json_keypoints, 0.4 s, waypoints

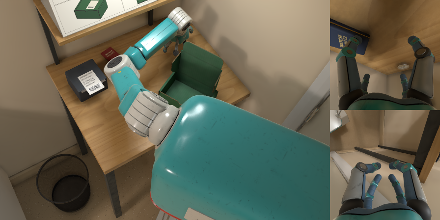R 306 -56 782, 35 65 -67, 85 9 52, 28, tips 0 -21 123, 21 0 123, 0 21 123, -21 0 123. L 574 402 910, 36 9 -93, -84 47 -28, 122, tips 0 68 123, 68 0 123, 0 -67 123, -67 0 123. Base. Camera -366 101 2031, 47 16 -87, 42 -91 6
{"right": {"points": [264.4, -134.5, 862.9, 285.5, -58.3, 769.5, 326.5, -54.1, 794.6], "thumb": [0.0, -21.0, 122.9], "index": [20.8, 0.0, 123.3], "middle": [0.0, 20.8, 123.1], "ring": [-20.9, 0.0, 123.2]}, "left": {"points": [530.6, 391.5, 1021.6, 514.4, 435.6, 890.4, 632.9, 368.4, 929.8], "thumb": [0.0, 68.0, 122.8], "index": [68.3, 0.0, 122.9], "middle": [0.0, -67.2, 123.1], "ring": [-67.0, 0.0, 123.0]}, "base": [0.0, 0.0, 0.000]}

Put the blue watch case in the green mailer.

{"right": {"points": [264.6, -134.6, 862.8, 285.6, -58.3, 769.4, 326.7, -54.1, 794.6], "thumb": [0.0, -21.3, 123.0], "index": [21.2, 0.0, 123.4], "middle": [0.0, 20.5, 123.4], "ring": [-21.0, 0.0, 123.5]}, "left": {"points": [549.8, 373.6, 1029.0, 524.2, 400.2, 901.4, 620.7, 342.9, 920.9], "thumb": [0.0, 58.2, 123.8], "index": [55.5, 0.0, 124.5], "middle": [0.0, -55.1, 124.7], "ring": [-55.5, 0.0, 124.6]}, "base": [-0.2, 0.0, 0.000]}
